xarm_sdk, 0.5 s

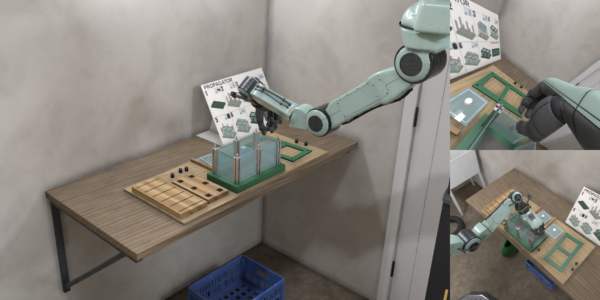R 700 -291 1039, -1 -8 -100, -24 -97 8, 16, tips 20 39 148, 31 73 150, 8 73 150, -13 48 79. Base. Camera -223 1640 1913, 46 -79 -41, -86 -50 0
arm.set_servo_cartesian([699.6, -291.1, 1039.4, 175.5, -0.6, -13.9])
arm.set_gripper_position(115)
arm.move_thumb(19.9, 38.6, 148.4)
arm.move_index(31.0, 73.2, 149.7)
arm.move_middle(8.4, 73.3, 149.7)
arm.move_ring(-13.4, 48.1, 79.3)
base.move(0.0, 0.0, 0.0)

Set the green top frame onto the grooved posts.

arm.set_servo_cartesian([699.9, -291.2, 1050.9, 175.4, -0.5, -13.9])
arm.move_thumb(19.8, 38.5, 148.4)
arm.move_index(31.0, 72.7, 149.7)
arm.move_middle(8.4, 73.4, 149.6)
arm.move_ring(-13.4, 48.1, 79.4)
base.move(-0.2, 0.0, 0.0)
